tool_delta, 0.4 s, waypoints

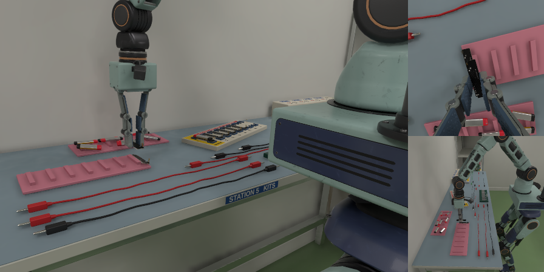R -164 220 740, 0 100 0, -79 -1 -61, 16. Base. Camera 284, 1 27 96, 100 -4 0

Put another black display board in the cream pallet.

R469358488501500490495 B500500500
